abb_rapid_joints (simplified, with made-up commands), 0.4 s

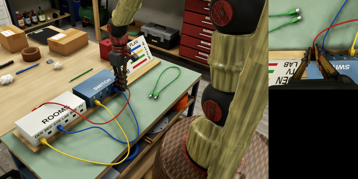R joints 18 10 40 93 -2 39 -17, 513 -159 46, -5 -1 -100, -1 100 0, 13. Torso joints 128. Base. Camera -49 496 670, 48 -64 -60, -79 -61 0
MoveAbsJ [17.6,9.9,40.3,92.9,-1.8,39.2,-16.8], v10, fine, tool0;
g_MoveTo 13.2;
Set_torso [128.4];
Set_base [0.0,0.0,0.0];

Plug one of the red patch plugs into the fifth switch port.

MoveAbsJ [17.9,9.4,40.3,93.3,-1.1,39.1,-17.7], v10, fine, tool0;
g_MoveTo 28.5;
Set_base [-0.1,0.0,0.0];
